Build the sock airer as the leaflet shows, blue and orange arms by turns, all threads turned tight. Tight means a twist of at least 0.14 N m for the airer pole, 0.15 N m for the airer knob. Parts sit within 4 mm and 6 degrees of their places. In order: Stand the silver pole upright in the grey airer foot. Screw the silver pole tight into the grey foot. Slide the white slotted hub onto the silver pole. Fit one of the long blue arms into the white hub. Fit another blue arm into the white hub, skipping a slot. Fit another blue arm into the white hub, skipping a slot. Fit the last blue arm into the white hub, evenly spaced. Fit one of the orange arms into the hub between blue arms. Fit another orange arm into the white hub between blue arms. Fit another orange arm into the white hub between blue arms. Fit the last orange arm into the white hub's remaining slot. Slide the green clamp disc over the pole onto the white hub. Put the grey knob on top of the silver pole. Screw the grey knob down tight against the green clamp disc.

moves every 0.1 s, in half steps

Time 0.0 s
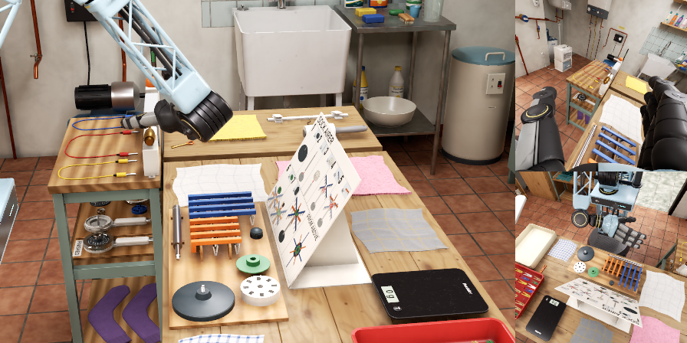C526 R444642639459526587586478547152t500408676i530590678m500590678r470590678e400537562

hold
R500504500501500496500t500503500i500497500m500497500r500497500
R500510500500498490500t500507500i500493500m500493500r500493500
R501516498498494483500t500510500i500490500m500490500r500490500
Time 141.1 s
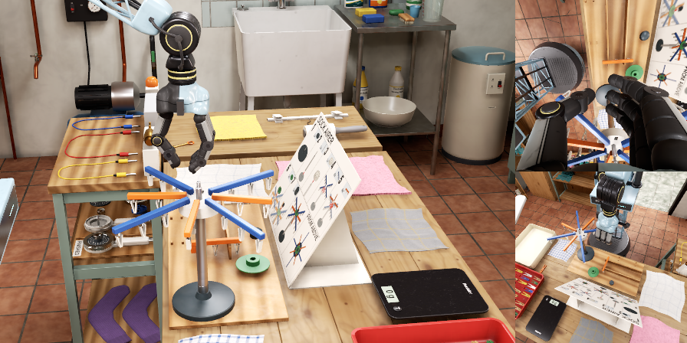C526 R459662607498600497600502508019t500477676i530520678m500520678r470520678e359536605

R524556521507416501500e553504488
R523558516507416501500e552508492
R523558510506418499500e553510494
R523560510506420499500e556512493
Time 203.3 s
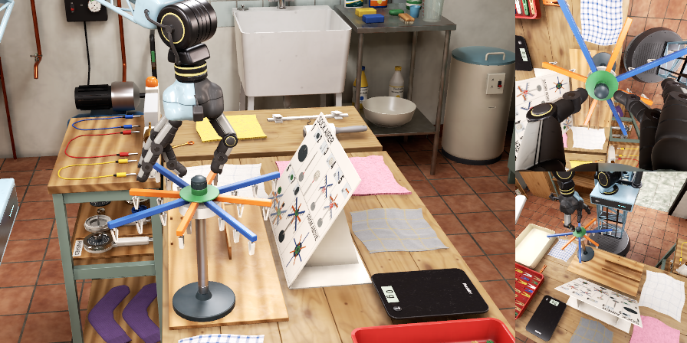C526 R469643562505600499401504487049t500462676i530610669m500535678r470610668e370548621

R512454446493474467500t500488500i500514490m500512500r500514490
R510464442491468460500i500511491m500509500r500512491
R511468445488468457500i500509493r500509493
R511470447485470458500e427468463
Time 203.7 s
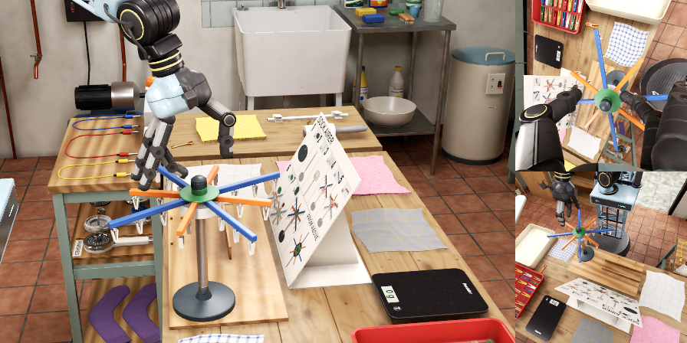C526 R473636550533594497412530464068t500453676i530622660m500545678r470624658e356539611

R511472450482472458500i500505496e438482479
R511470450481474460500i500502498e442480470
R510472449481478462500e451478462
R509478453484484472500i500501499e471486475
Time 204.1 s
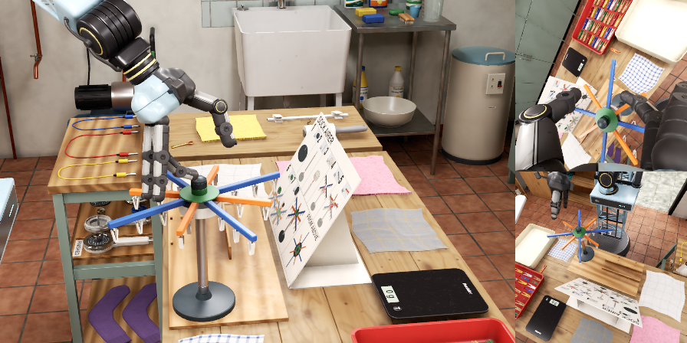C526 R475630540558581495431546444069t500453676i530622659m500545678r470624657e344534603

R507484465489490481500e491498495
R505492484493496489500e499504504
Re499502504
Ri500502498
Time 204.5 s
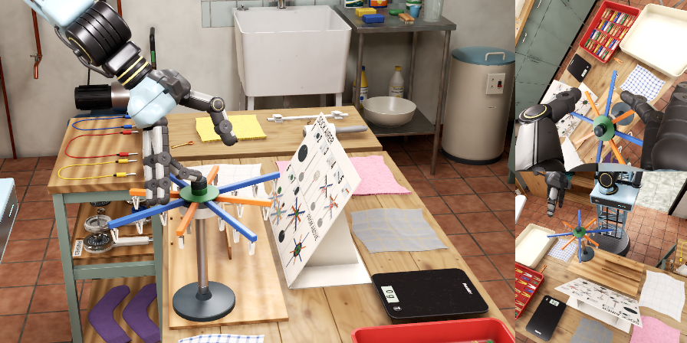C526 R476628536564577493436548440069t500453676i530624658m500545678r470624657e343533602

R500500500500500500500
hold
hold
hold
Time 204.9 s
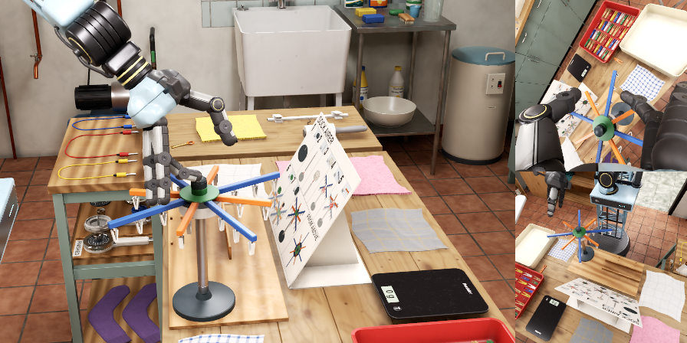C526 R476628536564577493436548440069t500453676i530623659m500545678r470624657e343533602

hold
hold
hold
hold
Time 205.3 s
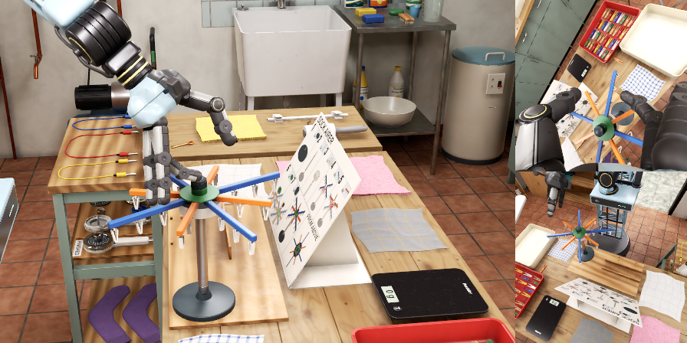C526 R476628536564577493436548440069t500453676i530623659m500545678r470624657e343533602

hold
hold
hold
hold
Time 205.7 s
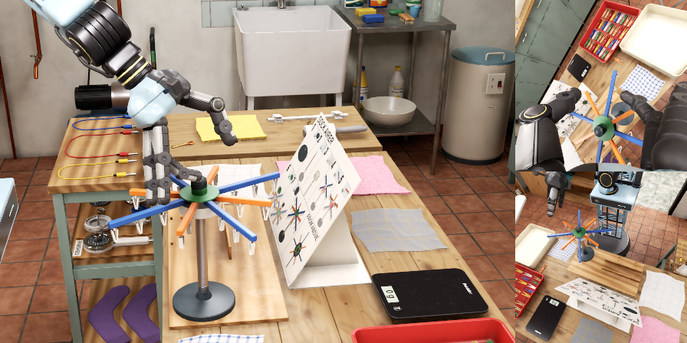C526 R476628536564577493436548440069t500453676i530623659m500545678r470624657e343533602

done
